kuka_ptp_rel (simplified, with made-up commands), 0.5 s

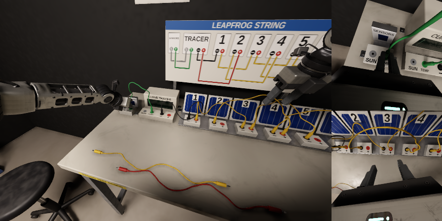R joints 134 68 -123 96 100 -83 25, 468 -391 219, 26 0 -97, 0 -100 0, 59. L joints 96 35 -120 72 77 -27 37, 676 212 58, 67 -18 -72, -26 -97 0, 11. Torso joints 427. Base. Head 0 37. Camera 125 -1 434, 80 0 -60, 0 -100 0

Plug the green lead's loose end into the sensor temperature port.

R: PTP_REL {A1 -0.01, A2 0.05, A3 -0.01, A4 0.06, A5 -0.03, A6 0.03, A7 0.02}
L: PTP_REL {A1 0.46, A2 1.05, A3 -2.04, A4 2.65, A5 -8.06, A6 3.55, A7 8.62}
L: GRIP(6.0)
